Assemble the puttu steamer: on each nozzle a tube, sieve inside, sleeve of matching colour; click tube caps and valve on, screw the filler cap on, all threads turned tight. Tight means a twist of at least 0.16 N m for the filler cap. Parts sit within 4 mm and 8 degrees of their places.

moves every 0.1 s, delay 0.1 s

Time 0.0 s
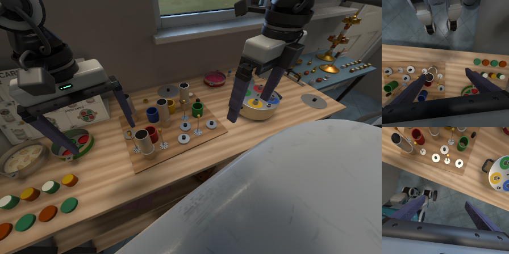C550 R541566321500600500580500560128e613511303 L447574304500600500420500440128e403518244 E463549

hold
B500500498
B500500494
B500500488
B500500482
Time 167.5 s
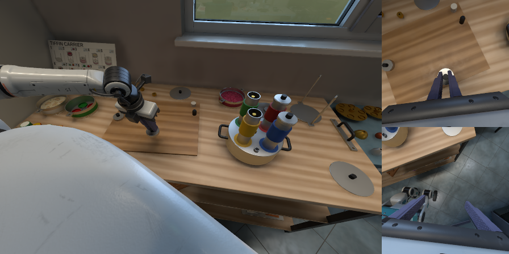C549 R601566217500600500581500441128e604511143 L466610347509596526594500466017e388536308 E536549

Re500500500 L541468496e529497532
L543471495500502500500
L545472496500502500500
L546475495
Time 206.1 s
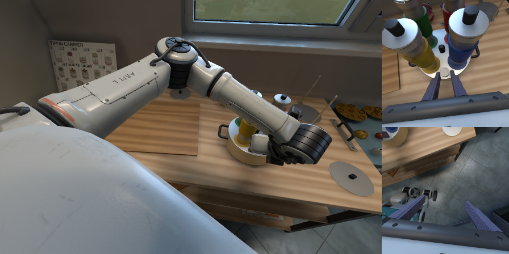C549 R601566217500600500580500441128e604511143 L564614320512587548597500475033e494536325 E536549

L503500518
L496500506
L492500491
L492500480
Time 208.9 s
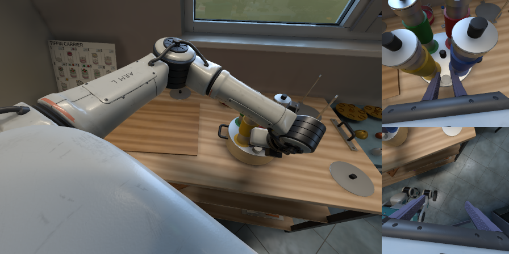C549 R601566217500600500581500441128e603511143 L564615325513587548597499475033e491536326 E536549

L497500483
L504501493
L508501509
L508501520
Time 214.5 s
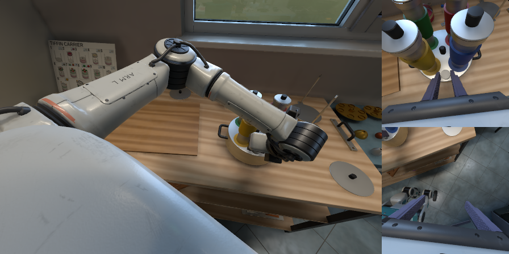C549 R601566217500600500581500441128e604511143 L564615323513586549597500475032e492536326 E536549

hold
L500500500500500500487
hold
hold
hold
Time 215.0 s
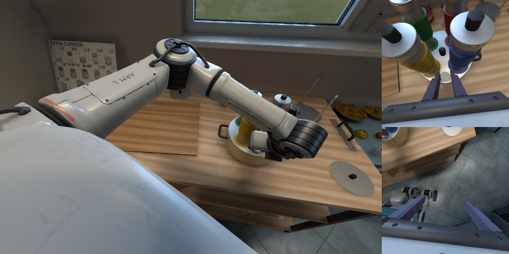C549 R601566217500600500581500441128e604511143 L564615323512587548597500475029e492536325 E536549

hold
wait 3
L501500500500501500500
L501500500500508500500
L502500499500516500500
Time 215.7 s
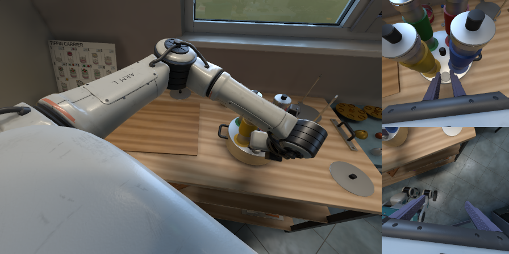C549 R601566217500600500581500441128e604511143 L564615323513587548596500473029e492536325 E536549

L502500499500519500500
L502500499500519500500
L501500499500513500500
hold
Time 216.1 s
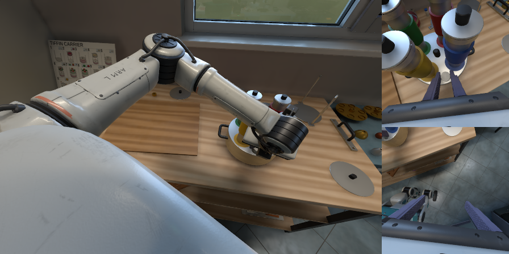C549 R601566217500600500581500441128e604511143 L564615323525586544587500450029e486535329 E536549

L501500500
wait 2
L501500500500501500510
L501500500500501500503
hold
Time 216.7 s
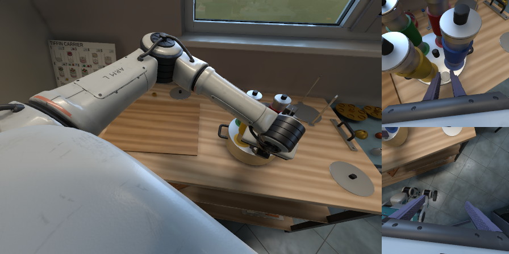C549 R601566217500600500581500441128e604511143 L564615323526587543586500449038e485535330 E536549

hold
L499496498500500500495
L498489492500499500500
L496479481500497500500e508486495
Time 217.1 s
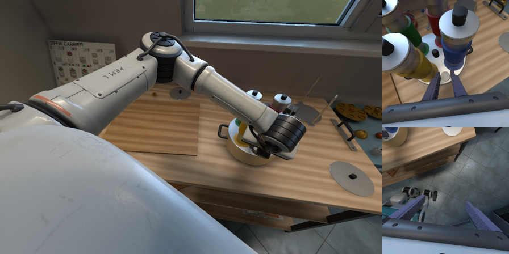C549 R601566217500600500581500441128e604511143 L564613321525587543586500449032e485534330 E536549

L494470469500495500500
L491467463500495500524
L491472461500496500500
L492480467500496501500
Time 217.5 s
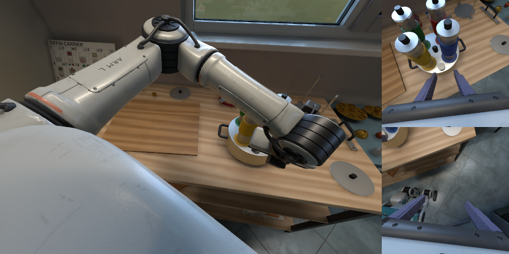C549 R601565217500600500581500441128e603510143 L561601308523586545589500454056e489528327 E536549

L494488478500497501500
L497494488
hold
L500499499
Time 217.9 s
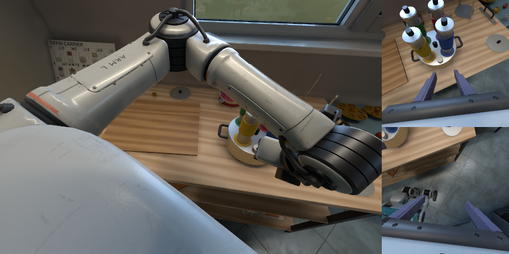C549 R601565217500600500581500441128e603510143 L559596300522586545590500457056e494524323 E536549

hold
hold
hold
hold
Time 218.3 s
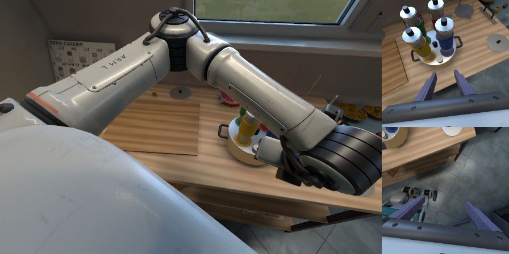C549 R601565217500600500581500441128e603510143 L559596299521587545590500457056e494524323 E536549

hold
hold
hold
hold
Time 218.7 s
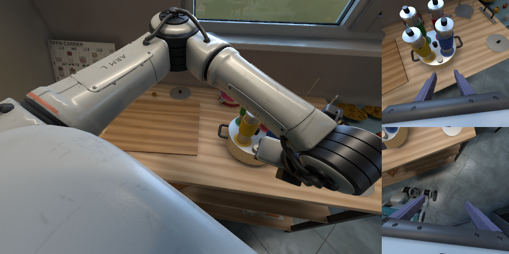C549 R601565217500600500581500441128e603510143 L559596299521587545590500457056e494524323 E536549

hold
hold
hold
hold
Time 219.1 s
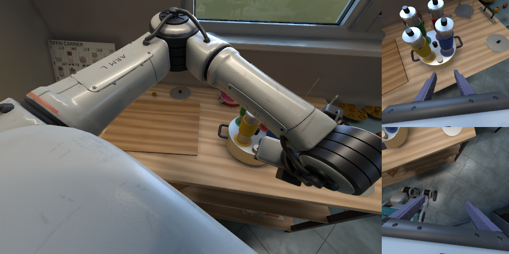C549 R601565217500600500581500441128e603510143 L559596299521587545590500457056e494524323 E536549

done
